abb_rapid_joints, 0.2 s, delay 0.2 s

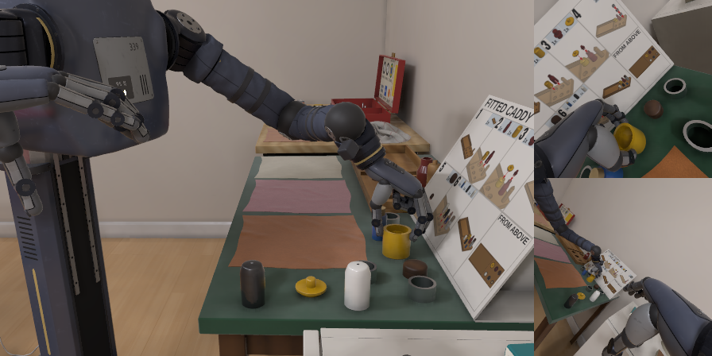R joints 87 114 -86 123 151 -50 -69, 359 -342 1032, 29 41 -87, 50 71 50, 96, tips 15 -12 123, 21 106 124, 4 106 125, -13 107 122, -28 104 102. L joints 45 33 -56 102 23 -83 61, 579 157 797, 0 0 -100, -99 -16 0, 43, tips 15 -15 124, 24 -73 125, 6 -74 125, -10 -40 61, -21 -39 55. Torso joints 638. Base. Camera 715 -664 1150, -42 86 -29, 90 43 -3
T_ROB_R: MoveAbsJ [86.6,113.9,-85.7,123.3,150.8,-50.1,-68.8], vmax, fine, tool0;
T_ROB_R: g_MoveTo 96.0;
T_ROB_R: Set_thumb [15.0,-12.0,123.1];
T_ROB_R: Set_index [21.1,105.7,124.2];
T_ROB_R: Set_middle [4.0,106.3,125.3];
T_ROB_R: Set_ring [-12.5,106.7,121.6];
T_ROB_R: Set_little [-28.1,104.4,102.2];
T_ROB_L: MoveAbsJ [44.8,33.5,-55.8,101.9,22.6,-83.1,61.4], vmax, fine, tool0;
T_ROB_L: g_MoveTo 42.9;
T_ROB_L: Set_thumb [15.1,-15.3,124.3];
T_ROB_L: Set_index [23.5,-72.9,125.1];
T_ROB_L: Set_middle [5.7,-73.5,125.3];
T_ROB_L: Set_ring [-9.6,-39.8,60.6];
T_ROB_L: Set_little [-20.8,-39.2,54.7];
Set_torso [638.5];
Set_base [0.0,0.0,0.0];

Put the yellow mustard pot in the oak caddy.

T_ROB_L: MoveAbsJ [45.3,33.5,-55.5,102.4,23.1,-84.0,61.2], vmax, fine, tool0;
T_ROB_L: g_MoveTo 28.3;
T_ROB_L: Set_thumb [16.2,-32.7,121.4];
T_ROB_L: Set_index [22.6,-64.1,123.3];
T_ROB_L: Set_middle [5.5,-65.1,123.2];
T_ROB_L: Set_ring [-9.6,-40.4,58.0];
T_ROB_L: Set_little [-20.9,-40.2,52.4];
